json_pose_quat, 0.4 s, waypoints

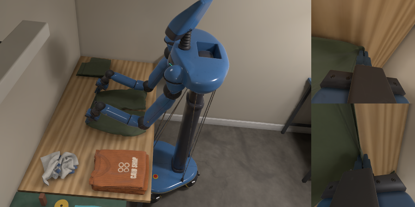R 650 -253 40, 50 0 -86, 86 0 50, 7. L 649 92 41, 49 -18 -85, 87 0 50, 3. Base. Camera 234 1458 1479, -4 -75 -66, -99 -4 10
{"right": {"position": [0.650, -0.253, 0.040], "rotation": [0.185, 0.683, 0.683, 0.183], "gripper": 0.007}, "left": {"position": [0.649, 0.092, 0.041], "rotation": [0.243, 0.695, 0.665, 0.122], "gripper": 0.003}, "base": [0.000, 0.000, 0.000]}

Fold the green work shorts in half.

{"right": {"position": [0.650, -0.255, 0.038], "rotation": [0.179, 0.684, 0.684, 0.176], "gripper": 0.024}, "left": {"position": [0.649, 0.093, 0.038], "rotation": [0.233, 0.698, 0.667, 0.116], "gripper": 0.011}}
